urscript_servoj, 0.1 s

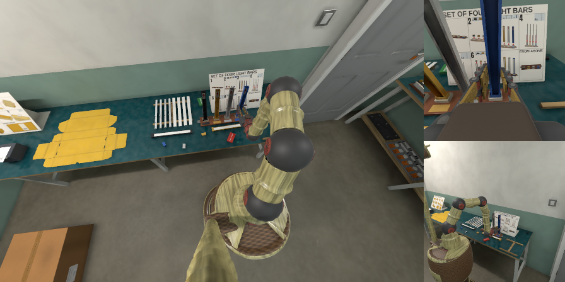R joints 20 32 52 93 -20 -73 1, 679 -139 868, 97 0 -26, 0 -100 -1, 29. Torso joints 253. Base. Head -9 64. Camera 39 180 1723, 43 -7 -90, -15 -99 0
servoj([0.3514, 0.5589, 0.9163, 1.6297, -0.3539, -1.2776, 0.0205])
rq_move(199)
set_torso([0.253])
set_base([0.000, 0.000, 0.0000])
set_head([-0.1509, 1.1206])

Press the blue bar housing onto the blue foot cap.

servoj([0.3501, 0.5650, 0.9148, 1.6287, -0.3513, -1.2565, 0.0136])
rq_move(218)
set_base([0.000, 0.000, 0.0002])
